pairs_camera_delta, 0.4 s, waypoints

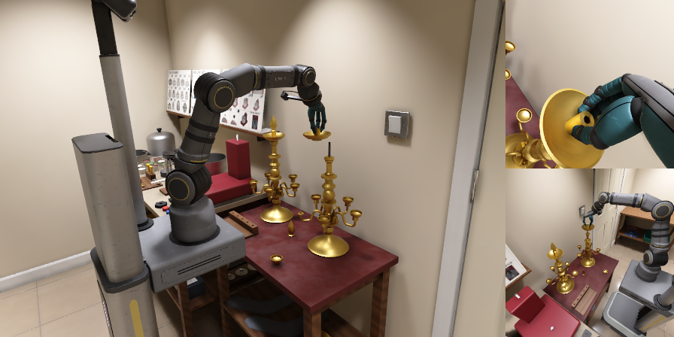R 223 -135 1182, 5 95 31, 65 -27 71, 14, tips 13 25 104, 20 52 105, 5 53 105. Base. Camera 704, -6 -95 -31

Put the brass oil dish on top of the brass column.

position x=+43 y=-1 z=-14 rotation rx=+0.1 ry=+0.2 rz=-0.1 grip=-14 thumb thumb_x=+1 thumb_y=+14 thumb_z=-4 index index_x=-1 index_y=-7 index_z=-2 middle middle_x=+0 middle_y=-7 middle_z=-3
